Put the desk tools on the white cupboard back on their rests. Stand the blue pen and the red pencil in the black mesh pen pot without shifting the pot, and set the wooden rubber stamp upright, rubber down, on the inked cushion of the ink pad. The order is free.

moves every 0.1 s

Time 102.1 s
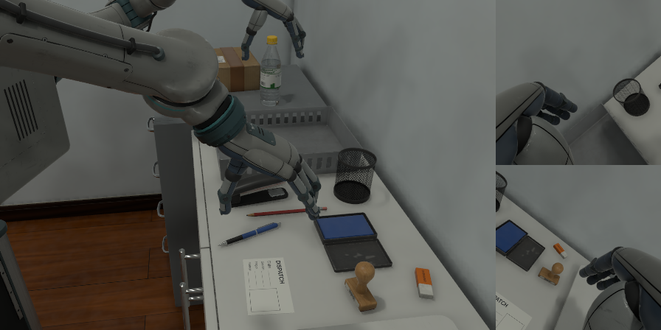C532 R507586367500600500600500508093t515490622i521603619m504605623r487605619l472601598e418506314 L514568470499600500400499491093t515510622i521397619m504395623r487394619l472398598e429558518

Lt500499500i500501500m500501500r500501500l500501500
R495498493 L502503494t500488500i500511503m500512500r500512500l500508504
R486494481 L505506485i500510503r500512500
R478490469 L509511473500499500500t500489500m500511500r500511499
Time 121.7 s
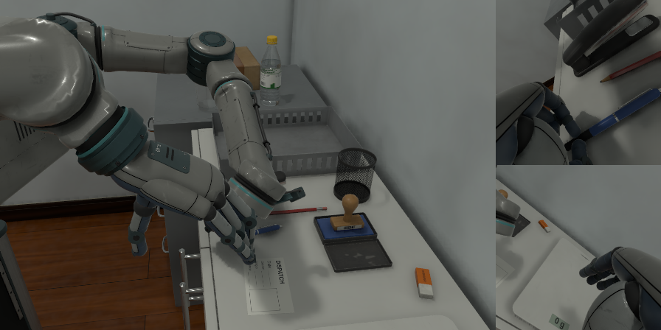C532 R485576337500600500600500509093t515490622i521603619m504605623r487605619l472602598e387519288 L494640408499600500548500412000t518462604i520444603m507468573r492471567l483469559e482567461

L500479500t500496498i500504499
L500475502501502501500
L501471506504507504500
L503470508506512507500
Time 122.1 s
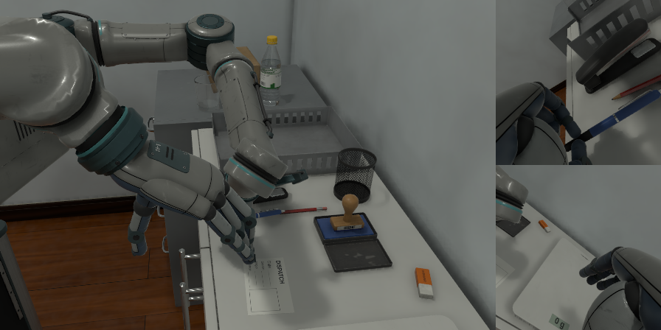C532 R485576337500600500600500509093t515490622i521603619m504605623r487605619l472602598e387519288 L494629410496600503542504409000t517462604i519444604m507468573r492471567l483469559e482559461

L505474509508515508500
L506479510509516508500e498461482
L507482511509516507500e496462479
L509483512509516507500e494465479
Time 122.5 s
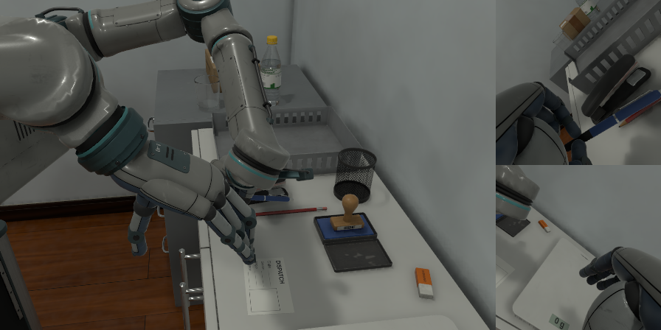C532 R485576337500600500600500509093t515490622i521603619m504605623r487605619l472602598e387519288 L497620415487598517518519403000t517462604i519444604m507468573r492471567l483469559e481543454

L510484512508516507500e493471483
L512484513508516506500
L514484515508516506500
L515484515507516506500
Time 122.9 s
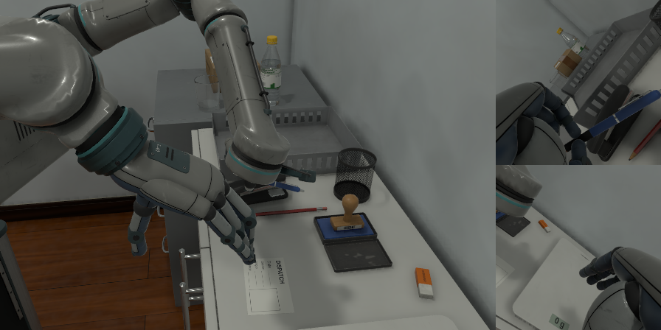C532 R485576337500600500600500509093t515490622i521603619m504605623r487605619l472602598e387519288 L502612421483593531492530405000t517462604i519444604m507468573r492471567l483469559e478531448

L517485517505517506500
L517485518505517507500
L517486520505517507500
L518486521504518507500
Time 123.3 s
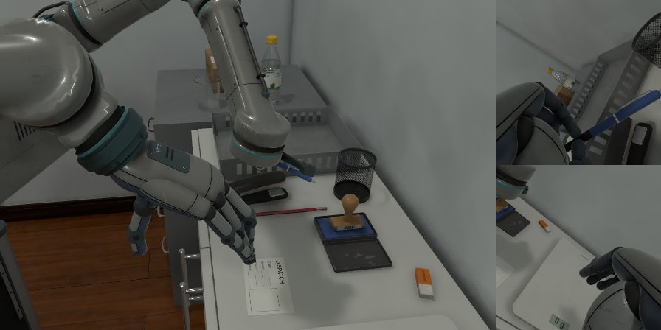C532 R485576337500600500600500509093t515490622i521603619m504605623r487605619l472602598e387519288 L510606430483589542465534413000t517462604i519444604m507468573r492471567l483469559e474523449

L519486521504517508500
L519486521505517508500
L519486520505517507500
L519486520505517506500
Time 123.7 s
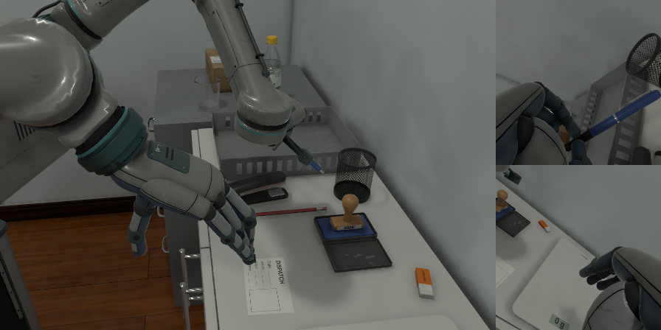C532 R485576337500600500600500509093t515490622i521603619m504605623r487605619l472602598e387519287 L518600439485584552440534428000t517462604i519444604m507468573r492471567l483469559e470518454

L519486519506517506500
L519487518507516507500
L520488517507516507500
L521489515507515507500
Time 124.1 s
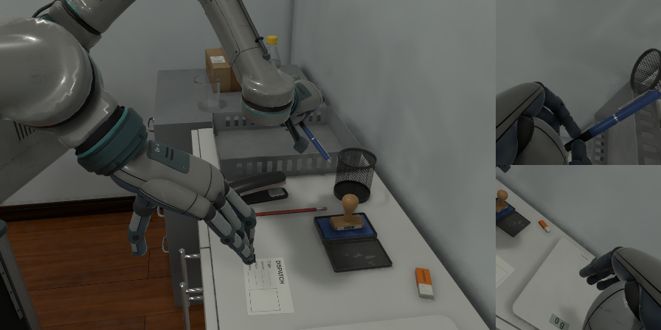C532 R485576337500600500600500509093t515490622i521603619m504605623r487605619l472602598e387519287 L527594447490577563421533448000t517462604i519444604m507468573r492471567l483469559e467514459

L521489513508515509500e496498510
L521490512509514509500
L521492510509513509500
L521493508510513510500
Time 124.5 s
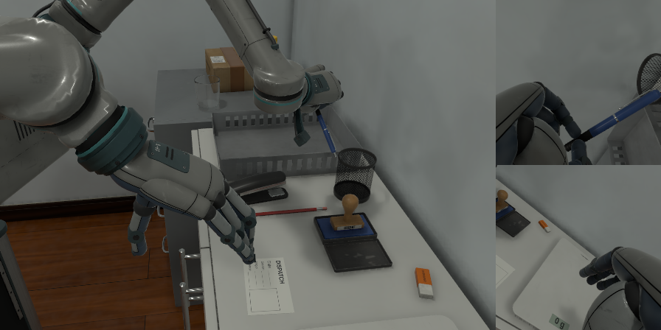C532 R485576337500600500600500509093t515490622i521603619m504605623r487605619l472602598e387519287 L536590452494567574408526469000t517462604i519444604m507468573r492471567l483469559e466513462

L521494507510512510500
L521495507511512509500
L522495506512512509500
L523495505512512508500
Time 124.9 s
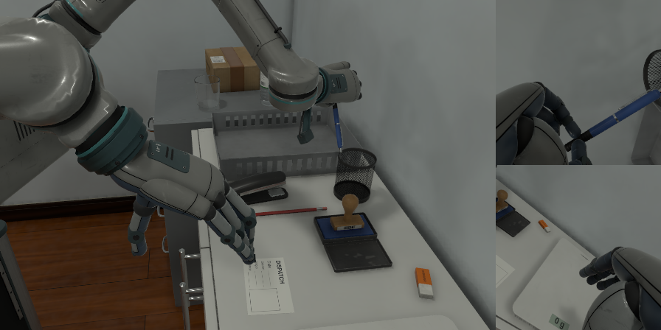C532 R485576337500600500600500509093t515490622i521603619m504605623r487605619l472602598e387519288 L546587456500552585402515490000t517462604i519444604m507468573r492471567l483469559e467514460

L523496505512512508500
L523496504512512507500
L524495503512513506500
L524497502512512505500
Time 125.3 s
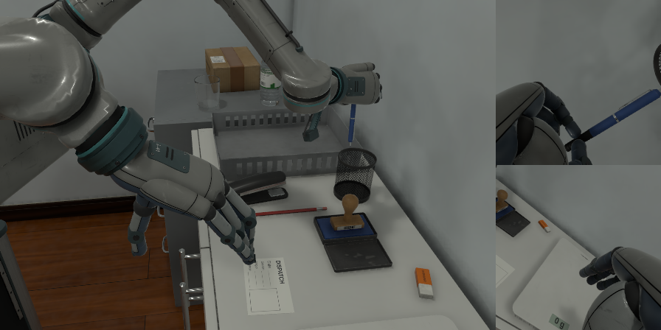C532 R485576337500600500600500509093t515490622i521603619m504605623r487605619l472602598e387519288 L557584458511536593401504510000t517462604i519444604m507468573r492471567l483469559e468516458

L520503501510510504500
L515508500508508502500
L507507501504505501500
hold
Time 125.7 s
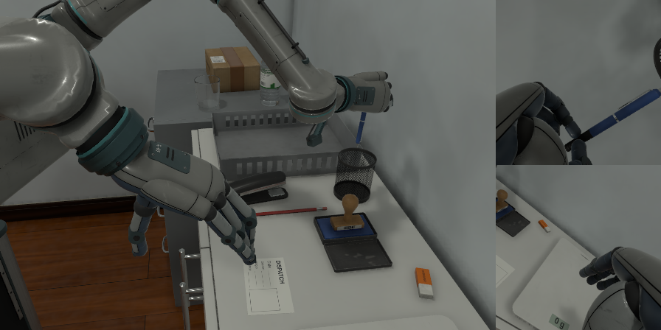C532 R485576337500600500600500509093t515490622i521603619m504605623r487605619l472602598e387519288 L563586458519528594402500520000t517462604i519444604m507468573r492471567l483469559e471519456

hold
hold
L503514499500500497500e507510498
L505529498499500495500e513520494
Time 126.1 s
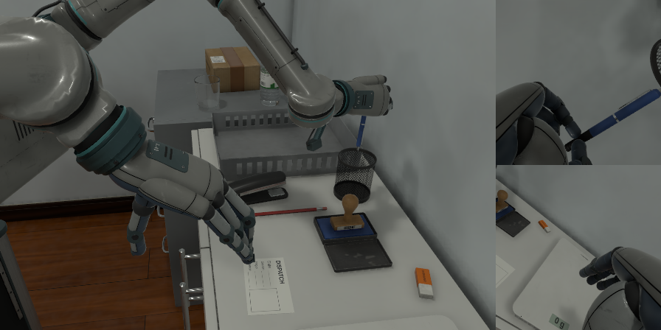C532 R485576337500600500600500509093t515490622i521603619m504605623r487605619l472602598e387519288 L563590458520527594402503520000t517462604i519444604m507468573r492471567l483469559e472520456

L504541499499500496500e515525492
L502544501
L499540502
L499530501
